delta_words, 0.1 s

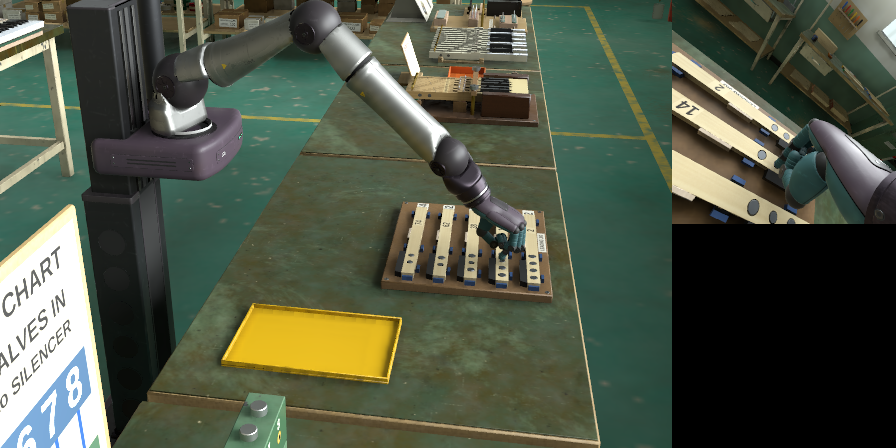R 329 758 1471, 2 100 -1, 98 -2 -19, 0, tips 21 44 80, 18 45 123, 6 43 75, -10 40 66, -22 39 59. Base. Camera 1621, 0 42 91, 100 0 0

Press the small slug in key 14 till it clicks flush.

R left 8 down 15 away 3 tipleft 1t501501500i500501501m500500500r500500500l500500500 B500500500
